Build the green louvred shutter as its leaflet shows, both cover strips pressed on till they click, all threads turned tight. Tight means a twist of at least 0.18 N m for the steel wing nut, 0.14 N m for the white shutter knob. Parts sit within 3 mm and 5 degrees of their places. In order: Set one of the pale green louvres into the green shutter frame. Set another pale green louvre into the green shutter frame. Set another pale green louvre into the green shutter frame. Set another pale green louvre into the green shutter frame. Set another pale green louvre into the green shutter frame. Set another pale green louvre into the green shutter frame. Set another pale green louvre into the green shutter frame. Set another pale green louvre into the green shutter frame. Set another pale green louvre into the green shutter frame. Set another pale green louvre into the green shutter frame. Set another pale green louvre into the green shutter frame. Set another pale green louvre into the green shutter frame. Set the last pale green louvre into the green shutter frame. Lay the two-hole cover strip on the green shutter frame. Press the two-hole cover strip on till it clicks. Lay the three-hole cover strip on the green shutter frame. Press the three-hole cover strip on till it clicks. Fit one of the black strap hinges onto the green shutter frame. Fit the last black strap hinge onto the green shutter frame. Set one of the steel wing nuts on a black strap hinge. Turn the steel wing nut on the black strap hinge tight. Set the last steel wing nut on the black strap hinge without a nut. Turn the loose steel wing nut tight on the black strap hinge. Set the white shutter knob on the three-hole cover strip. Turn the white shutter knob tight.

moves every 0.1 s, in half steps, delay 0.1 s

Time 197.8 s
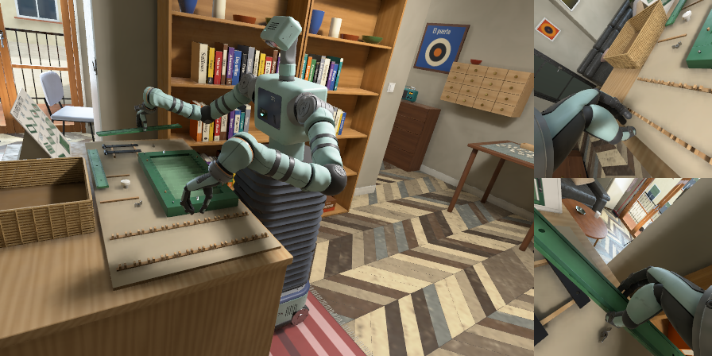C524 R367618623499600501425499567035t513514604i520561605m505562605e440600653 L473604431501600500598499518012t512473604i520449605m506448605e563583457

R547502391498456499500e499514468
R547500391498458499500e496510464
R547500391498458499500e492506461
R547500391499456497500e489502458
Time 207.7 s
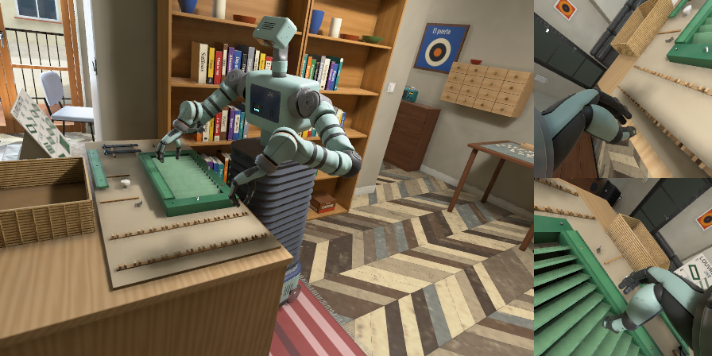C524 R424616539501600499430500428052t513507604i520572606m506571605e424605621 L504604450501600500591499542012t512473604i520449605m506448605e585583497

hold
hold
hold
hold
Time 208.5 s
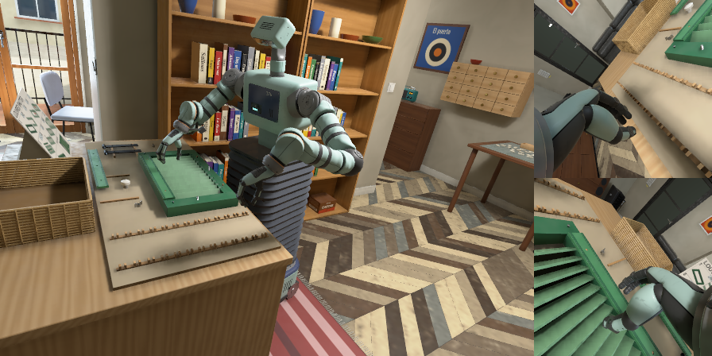C524 R425616538500600500432500427052t513507604i520572606m506571605e423605621 L507604450501600500590499544012t512473604i520449605m506448605e586583499

hold
R475502507500502500500t500499500i500501500m500501500
R449502513500504500500
R421504518498508499500
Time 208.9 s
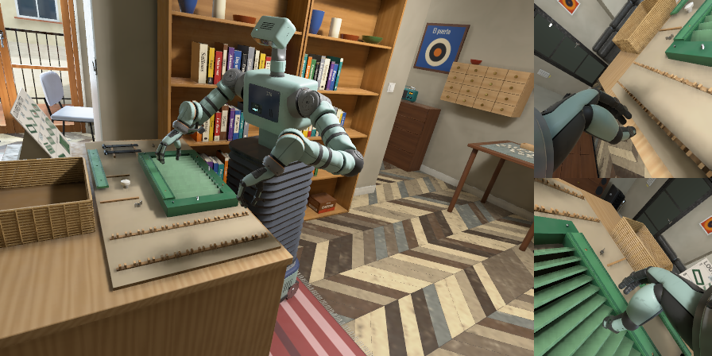C524 R422616538500600500431500428053t513506604i520572606m506572605e421604623 L507604450500600500590500544012t512473604i520449605m506448605e586583499

R400504520498510499500
R389504522500512500500
R383502523500512500500
R382502524498512499500
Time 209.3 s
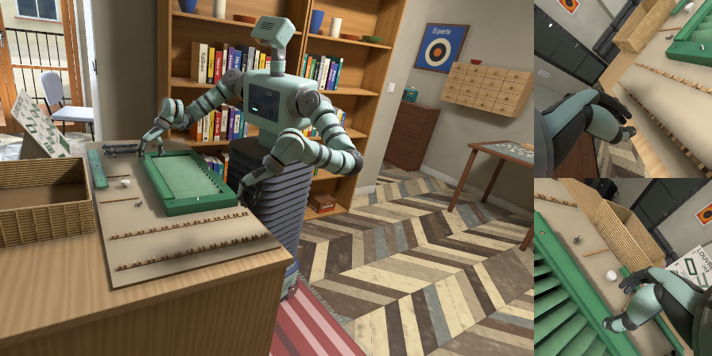C524 R399616542501600500425501434054t512506604i520573606m506572605e414598629 L507604450501600500590499544012t512473604i520449605m506448605e586583499

R382504524497512500500
R381502523499512502500
R381502523499512502500
R382504524499512502500
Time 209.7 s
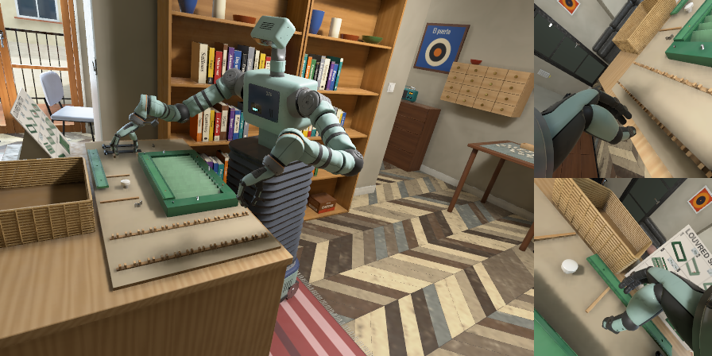C524 R372617547502600499420501441054t512506604i520573606m506572605e409592631 L507604450501600500590500544012t512473604i520449605m506448605e586583499

R388508523499510502500
R406526519499510502500
R429544514499508502500
R463548508
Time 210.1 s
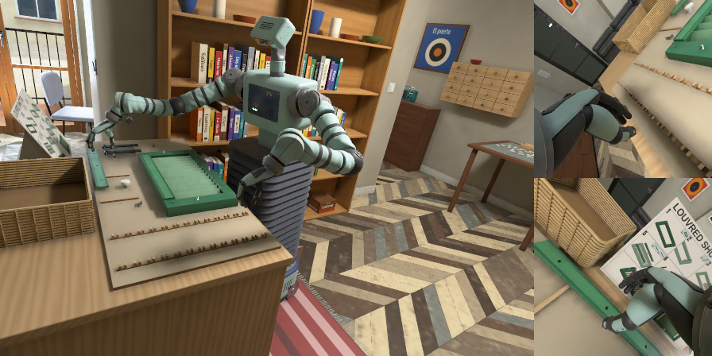C524 R349621551503600499415502447054t512506604i520573606m506572605e407586627 L507604450501600500590499544012t512473604i520449605m506448605e586583499

R489542505
R499524502
R502508501
hold
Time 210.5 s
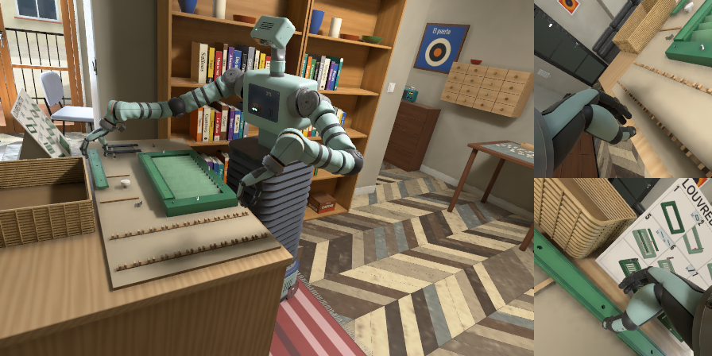C524 R346627552502600499415501448054t512506604i520573606m506572605e407587626 L507604450501600500590499544012t512473604i520449605m506448605e586583499

hold
R503518500500502503500
R504534498
R504536498
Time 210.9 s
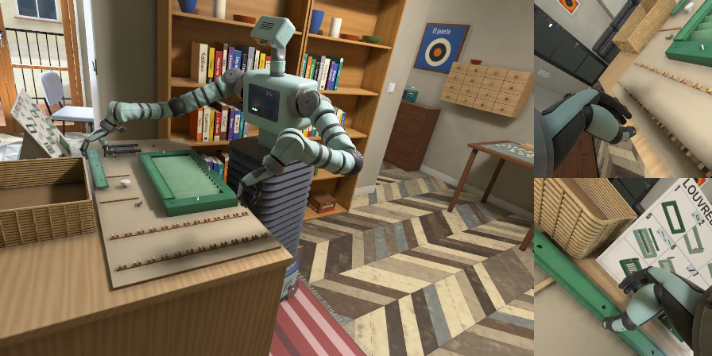C524 R346630551501600499414500448054t512506604i520573606m506572605e408588625 L507604450501600500590499544012t512473604i520449605m506448605e586583499

R503534500500500503500
R503532502
R502524501
R500514503
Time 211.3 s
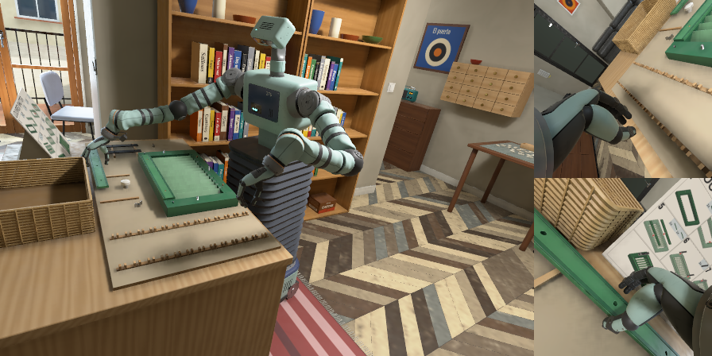C524 R347637551500600500414500448054t512506604i520573606m506572605e410590624 L507604450501600500590499544012t512473604i520449605m506448605e586583499

hold
hold
hold
Rt500506500i500496500m500495500
hold
